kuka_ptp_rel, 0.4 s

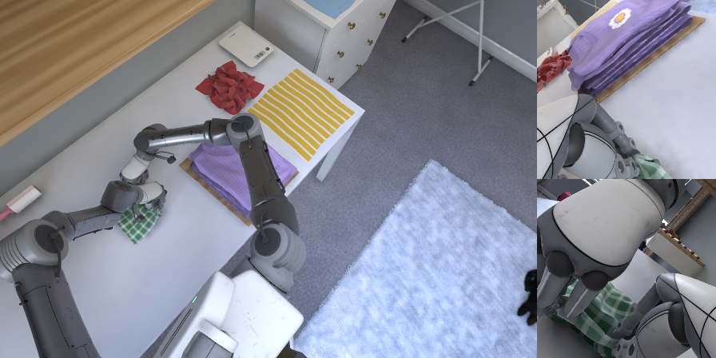R joints 61 50 -73 80 125 -47 -71, 653 -160 49, 0 19 -98, 1 98 19, 0, tips 17 39 135, 25 52 135, 9 54 135, -11 51 132. L joints 104 6 -139 82 31 11 77, 550 -160 49, 0 16 -99, 1 99 16, 0, tips 17 -41 135, 25 -55 136, 8 -56 137, -12 -52 132. Torso joints 713. Base. Camera 51 -51 1250, 21 -36 -91, -75 -66 9

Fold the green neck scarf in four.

R: PTP_REL {A1 -3.27, A2 -0.26, A3 3.26, A4 -4.23, A5 1.77, A6 -3.30, A7 -5.66}
L: PTP_REL {A1 0.67, A2 -7.00, A3 -4.13, A4 -6.19, A5 2.90, A6 2.91, A7 3.56}
